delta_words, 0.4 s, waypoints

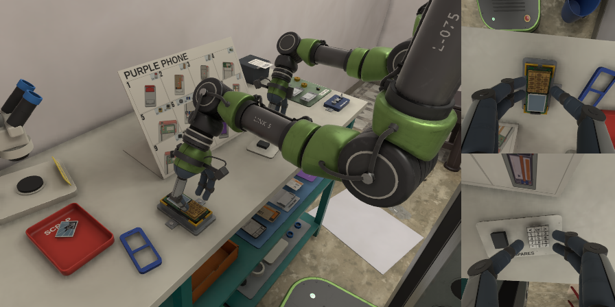R 167 561 925, 0 100 0, 49 0 87, 45, tips 0 -32 145, 12 30 147, -12 30 147. L -56 544 549, 0 100 0, -63 0 -78, 38, tips 0 28 146, 12 -27 147, -12 -27 146. Base. Camera 612, 3 60 80, 100 -5 0

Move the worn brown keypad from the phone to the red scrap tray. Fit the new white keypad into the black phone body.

R down 22 tipaway 0t500500500i500500500m500500500 L down 19 open 1t500500500i500500500m500500500 B500500500
